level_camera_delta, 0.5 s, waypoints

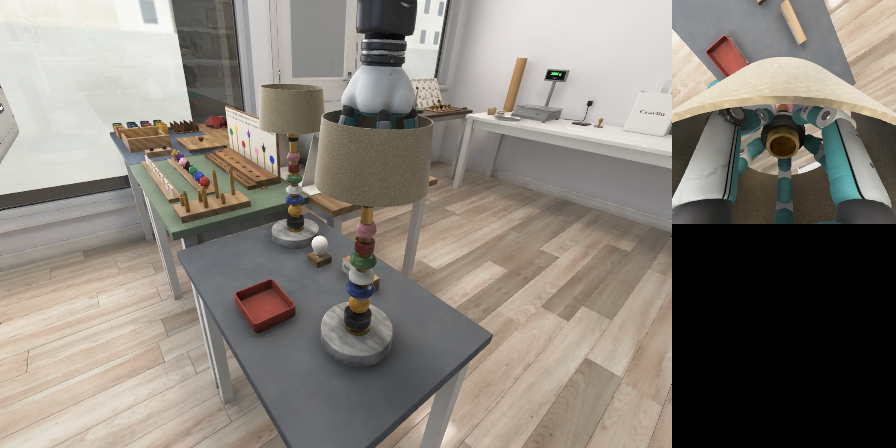R 63 161 478, 0 100 0, 64 0 -76, 50, tips 0 -34 147, 30 -11 148, 21 24 148, -19 27 148, -33 -8 148. Base. Camera 528, 2 48 88, 100 -4 0

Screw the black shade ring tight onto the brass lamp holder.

R499500499500532500483t500511496i488507493m486493493r505486494l516499494
